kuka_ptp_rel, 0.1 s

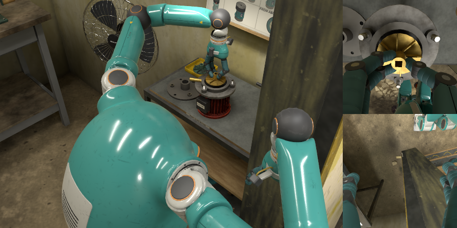R joints -47 97 115 134 -42 114 147, 182 -344 301, 0 0 -100, 0 100 0, 126, tips 0 -75 146, 12 74 147, -12 74 147. L joints 110 78 -76 104 -74 94 -28, 476 254 187, -1 0 -100, 18 -98 0, 11, tips 0 15 144, 12 -14 146, -12 -12 146. Torso joints 440. Base. Camera -272 -660 1024, 38 64 -66, 85 -53 -3

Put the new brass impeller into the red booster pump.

L: PTP_REL {A1 -0.33, A2 -0.08, A3 -0.07, A4 0.14, A5 -0.26, A6 -0.35, A7 0.09}
L: GRIP(0.5)
